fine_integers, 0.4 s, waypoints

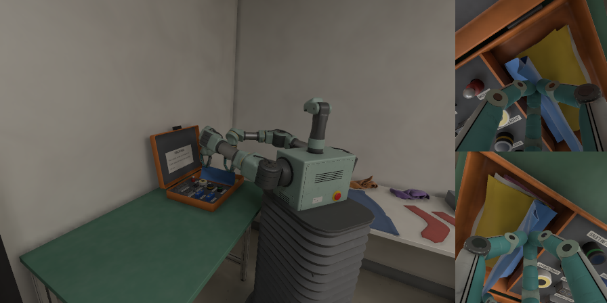R 540 161 121, 7 2 -100, -66 75 -3, 0, tips 0 -14 145, 6 1 147, -4 1 147. L 677 279 119, 13 3 -99, 66 -75 6, 2, tips 0 16 144, 4 1 147, -6 1 147. Base. Camera -607 678 622, 88 -38 -28, -39 -92 4
53957,16064,12104,-10841,28691,-44,39,0,-1435,14481,620,51,14715,-392,88,14653,67728,27861,11943,29179,10998,2040,170,0,1620,14429,425,113,14674,-584,118,14684,0,0,0

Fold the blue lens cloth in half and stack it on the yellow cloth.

54750,15027,11032,-10839,28627,-263,1008,0,-331,13953,-1542,-906,13233,1589,-887,13224,68424,26925,10882,28932,10934,2251,1426,0,650,13945,-1689,1009,13121,1628,951,13198,10,-16,-3
